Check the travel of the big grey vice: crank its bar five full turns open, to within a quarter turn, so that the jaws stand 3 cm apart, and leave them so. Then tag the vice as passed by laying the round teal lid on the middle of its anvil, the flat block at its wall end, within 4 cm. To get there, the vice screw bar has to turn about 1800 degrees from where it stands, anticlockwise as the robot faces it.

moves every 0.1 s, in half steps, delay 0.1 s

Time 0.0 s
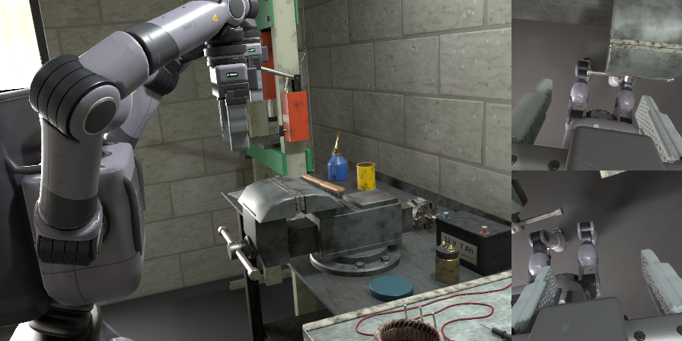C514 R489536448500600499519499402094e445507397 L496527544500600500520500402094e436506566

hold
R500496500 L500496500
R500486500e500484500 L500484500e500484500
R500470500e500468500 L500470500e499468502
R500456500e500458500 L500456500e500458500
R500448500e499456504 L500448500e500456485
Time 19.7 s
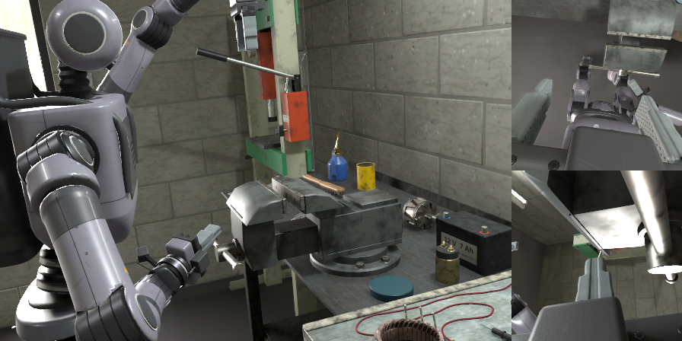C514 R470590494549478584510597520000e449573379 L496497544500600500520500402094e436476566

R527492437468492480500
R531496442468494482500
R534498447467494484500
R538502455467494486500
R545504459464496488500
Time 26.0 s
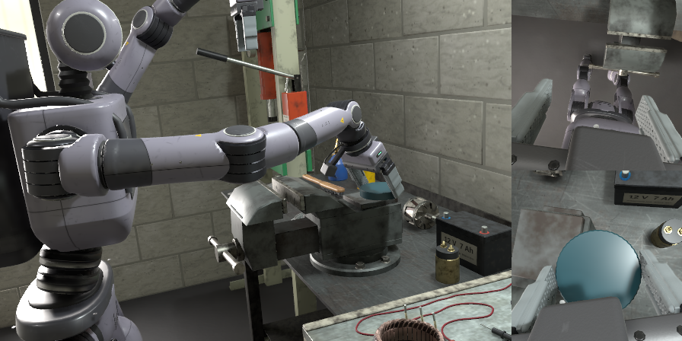C514 R563581517540586533562501422091e490539448 L496497544500600500520500402094e436476566

R470500575500486500500
R479502552500490500500
R490504526
hold
hold
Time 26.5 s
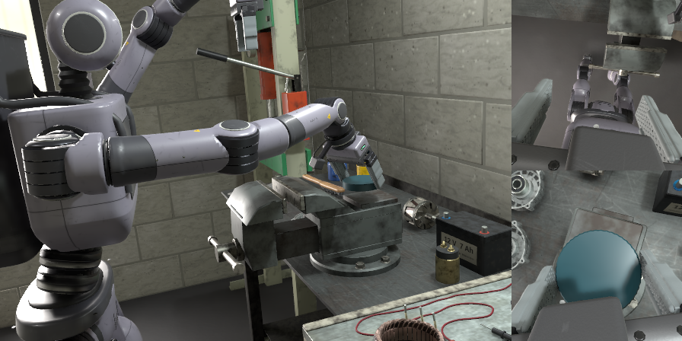C514 R558581529537586535569500427091e488539458 L496497544500600500520500402094e436476566

hold
hold
R503510503
R509520507
R510528509
R510530509
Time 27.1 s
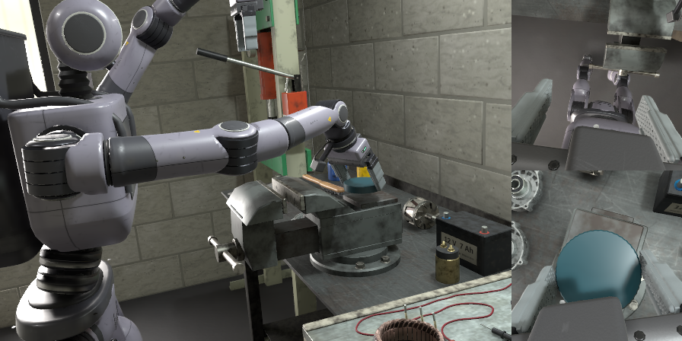C514 R560584530537586535569500427091e486540462 L496497544500600500520500402094e436476566

R507528504
R506522502500500500503
R502514501
hold
hold
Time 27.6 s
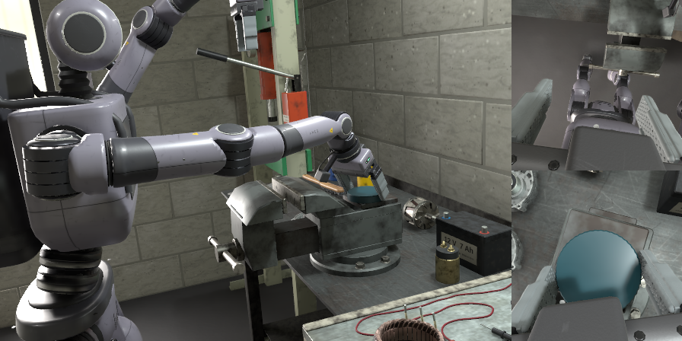C514 R561589531537586535569500427091e485541466 L496497544500600500520500402094e436476566

R500504500500500500500
hold
hold
hold
hold
R491486493
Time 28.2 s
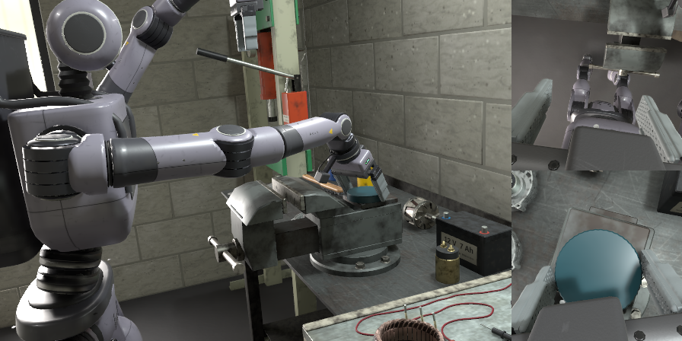C514 R561590531537586535569500427094e485542465 L496497544500600500520500402094e436476566

R484468483e523490440
R479448471e527476429
R475432466
R468426453
R467430443
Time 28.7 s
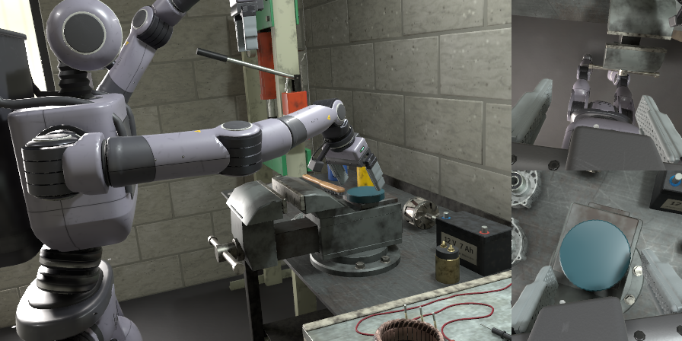C514 R556578525538586535568500427094e491536447 L496497544500600500520500402094e436476566

R472446446
R479464463
R490482483
hold
R500500500
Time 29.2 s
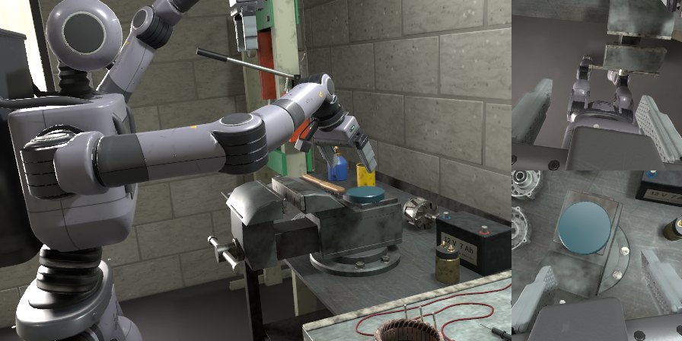C514 R550567515537586535568500427094e492533436 L496497544500600500520500402094e436476566

hold
hold
hold
hold
hold
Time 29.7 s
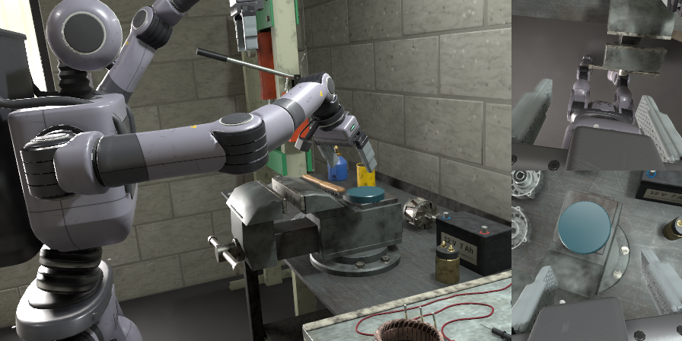C514 R550567515537586535568500427094e492533436 L496497544500600500520500402094e436476566

hold
hold
